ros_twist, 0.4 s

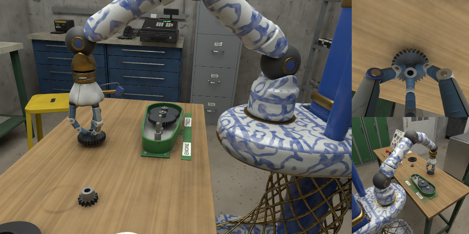R 616 44 40, 0 -1 -100, 27 96 -1, 18, tips 0 -18 146, 15 10 146, -13 8 146. Base. Camera 442 724 387, -10 -91 -40, -99 9 5

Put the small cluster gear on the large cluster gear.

twist: {linear: {x: 0.000, y: -0.001, z: 0.060}, angular: {x: 0.00, y: 0.00, z: 0.00}}
gripper: {position: 0.003}
thumb: {thumb_x: 0.000, thumb_y: 0.007, thumb_z: -0.004}
index: {index_x: -0.003, index_y: -0.005, index_z: -0.005}
middle: {middle_x: 0.004, middle_y: -0.004, middle_z: -0.004}
cmd_vel: {linear: {x: 0.000, y: 0.000}, angular: {z: 0.000}}
